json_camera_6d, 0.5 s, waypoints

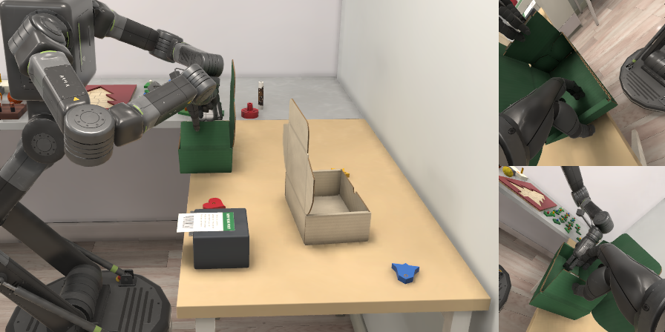R -140 -123 1553, -1 71 70, -2 -70 71, 37, tips 14 21 124, 24 73 125, 6 73 125, -10 40 66, -21 39 60. L -135 -81 1754, 0 83 56, -1 -56 83, 64, tips 15 -5 124, 23 -83 125, 7 -84 125, -10 -41 65, -21 -39 59. Base. Camera 1455, 1 -92 -40
{"right": {"position": [-0.140, -0.123, 1.553], "rotation": [-1.000, 0.007, -0.015, -0.016, -0.699, 0.715], "gripper": 0.037, "thumb": [0.014, 0.021, 0.124], "index": [0.024, 0.073, 0.125], "middle": [0.006, 0.073, 0.125], "ring": [-0.010, 0.040, 0.066], "little": [-0.021, 0.039, 0.060]}, "left": {"position": [-0.135, -0.081, 1.754], "rotation": [-1.000, 0.002, -0.010, -0.009, -0.564, 0.826], "gripper": 0.064, "thumb": [0.015, -0.005, 0.124], "index": [0.023, -0.083, 0.125], "middle": [0.007, -0.084, 0.125], "ring": [-0.010, -0.041, 0.065], "little": [-0.021, -0.039, 0.059]}, "base": [0.000, 0.000, 0.000]}

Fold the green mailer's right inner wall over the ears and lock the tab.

{"right": {"position": [-0.137, -0.119, 1.519], "rotation": [-0.998, 0.055, -0.023, -0.055, -0.708, 0.704], "gripper": 0.048, "thumb": [0.016, 0.015, 0.124], "index": [0.024, 0.078, 0.125], "middle": [0.006, 0.078, 0.125], "ring": [-0.010, 0.040, 0.066], "little": [-0.021, 0.039, 0.060]}, "left": {"position": [-0.138, -0.075, 1.760], "rotation": [-1.000, -0.004, -0.006, -0.002, -0.587, 0.810], "gripper": 0.061, "thumb": [0.015, -0.006, 0.124], "index": [0.024, -0.082, 0.125], "middle": [0.007, -0.084, 0.125], "ring": [-0.010, -0.041, 0.065], "little": [-0.021, -0.039, 0.058]}, "base": [0.000, 0.000, 0.000]}
